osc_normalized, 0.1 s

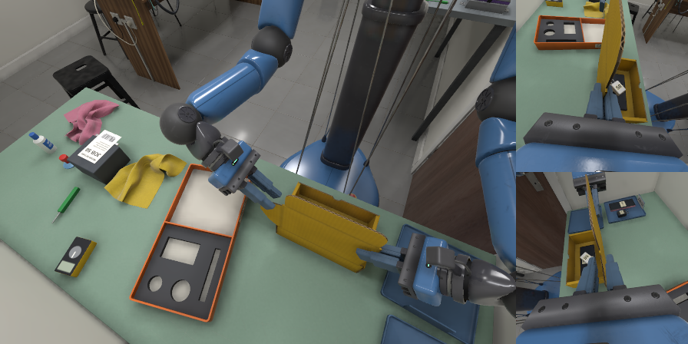R 583 -87 202, 6 82 -57, 100 -7 1, 18. L 589 120 157, -7 -82 -57, -100 9 0, 7. Base. Camera 776 8 650, -45 -28 -85, -44 90 -6

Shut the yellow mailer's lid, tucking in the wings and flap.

[0.076, -0.040, -0.005, 0.000, -0.002, 0.012, 0.61, 0.000, 0.000, 0.000, 0.000, 0.000, 0.000, 1.00, 0.000, 0.000, 0.000]
